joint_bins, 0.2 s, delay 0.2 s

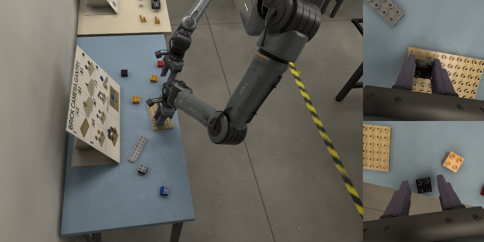R joints -5 39 -50 106 -15 -54 -129, 299 -152 64, 30 13 -95, 40 -92 0, 49. L joints 23 25 -79 88 -19 -64 -76, 353 72 35, 33 4 -94, 12 -99 0, 31. Torso joints 641. Base. Camera 414 840 1127, -12 -57 -82, -99 11 7

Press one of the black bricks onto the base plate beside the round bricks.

128 128 128 128 128 128 128 132 129 127 126 125 130 130 128 55 128 128 128 128
